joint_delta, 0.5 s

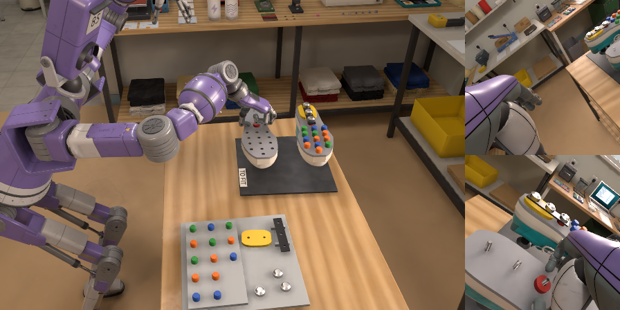R joints 131 21 -81 76 62 -82 58, 675 -53 140, 0 0 -100, 100 -6 0, 24, tips 17 19 107, 16 74 107, 6 43 72, -10 40 64. L joints 158 69 -65 104 94 -112 35, 421 330 358, 0 0 -100, -100 0 0, 96, tips 15 12 123, 21 -106 124, 4 -106 125, -13 -107 122. Torso joints 293. Base. Camera 494 -1205 911, 7 79 -60, 100 -10 -1

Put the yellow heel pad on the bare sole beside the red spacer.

R507498505495505494494501t500500500i500500500m500501501r500500502
